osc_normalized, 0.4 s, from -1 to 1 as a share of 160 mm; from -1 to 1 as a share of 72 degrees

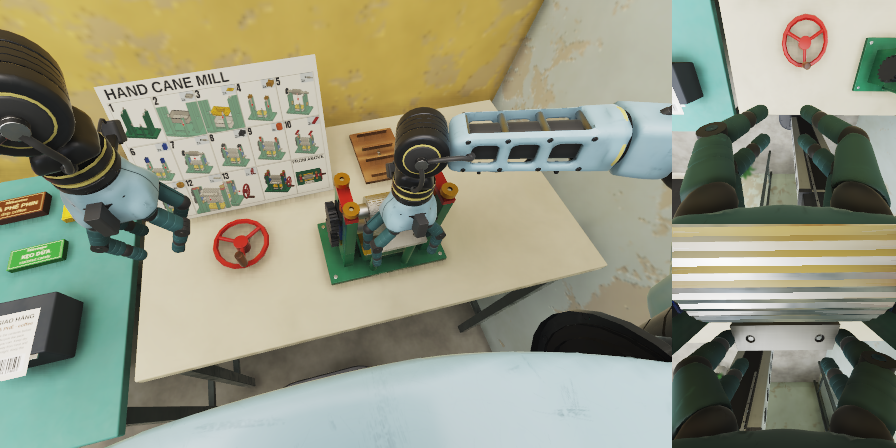R 332 -187 136, -18 0 -98, 0 -100 0, 100, tips 18 -57 130, 19 59 130, -19 51 132, -19 -50 132. L 362 169 275, -1 0 -100, 0 -100 0, 32, tips 19 24 131, 19 -24 131, -19 -24 131, -19 24 131. Base. Camera 118 -16 648, 48 -12 -87, -23 -97 0

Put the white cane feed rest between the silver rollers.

[0.001, 0.002, -0.032, 0.000, 0.000, 0.000, -0.52, 0.000, 0.000, 0.000, 0.000, 0.000, 0.000, 0.000, 0.000, 0.000, 0.000, 0.000, 0.000, 0.000, 0.000, 0.000, 0.000, 0.000, 0.000, 0.41, 0.000, 0.000, 0.000, 0.000, 0.000, 0.000, 0.000, 0.000, 0.000, 0.000, 0.000, 0.000, 0.000, 0.000, 0.000]
